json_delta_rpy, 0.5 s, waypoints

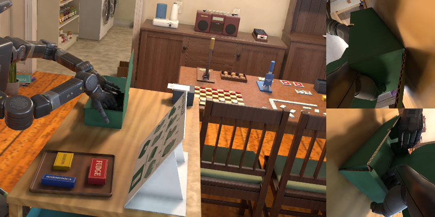R 573 142 41, 51 1 -86, -18 98 -10, 46, tips 15 16 125, 21 77 126, 4 77 125, -12 78 122, -27 80 110. L 529 360 56, 90 23 -37, -26 97 -4, 0, tips 13 -38 124, 21 -51 125, 3 -51 124, -13 -48 122, -28 -50 110. Base. Camera 1124 -1404 779, -19 91 -38, 96 25 12

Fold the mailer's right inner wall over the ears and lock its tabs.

{"right": {"position": {"x": 0.6, "y": -0.9, "z": -2.4}, "rotation": {"roll": -1.5, "pitch": -0.1, "yaw": 1.1}, "grip": 0.46, "thumb": {"thumb_x": 0.0, "thumb_y": 3.0, "thumb_z": -0.5}, "index": {"index_x": 1.0, "index_y": -1.0, "index_z": -1.0}, "middle": {"middle_x": 0.0, "middle_y": -2.5, "middle_z": 0.0}, "ring": {"ring_x": 0.0, "ring_y": -2.4, "ring_z": 0.0}, "little": {"little_x": 0.0, "little_y": -1.4, "little_z": 0.0}}, "left": {"position": {"x": -0.7, "y": 2.4, "z": -8.9}, "rotation": {"roll": 0.3, "pitch": -1.4, "yaw": 0.0}, "thumb": {"thumb_x": 4.7, "thumb_y": -24.5, "thumb_z": -10.7}, "index": {"index_x": -0.8, "index_y": 11.8, "index_z": -5.4}, "middle": {"middle_x": 0.8, "middle_y": 6.4, "middle_z": -3.3}, "ring": {"ring_x": 0.1, "ring_y": 0.6, "ring_z": -0.7}, "little": {"little_x": 0.1, "little_y": 0.0, "little_z": 0.0}}}
